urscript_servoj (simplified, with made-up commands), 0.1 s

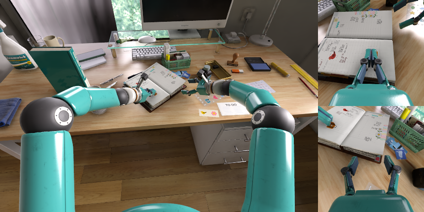R joints 13 57 60 57 44 59, 751 -178 44, 58 67 -47, 81 -54 24, 70. L joints -7 50 87 99 16 37, 708 11 51, 65 -56 -52, -70 -70 -12, 1. Torso joints 468. Camera 138 -3 603, 65 -2 -76, -4 -100 0
right: servoj([0.2241, 0.9996, 1.0527, 0.9958, 0.7685, 1.0258])
right: rq_move(69)
left: servoj([-0.1211, 0.8765, 1.5163, 1.7284, 0.2757, 0.6529])
left: rq_move(252)
set_torso([0.468])

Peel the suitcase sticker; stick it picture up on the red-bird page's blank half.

left: servoj([-0.1127, 0.8793, 1.4873, 1.5553, 0.3018, 0.8730])
left: rq_move(187)
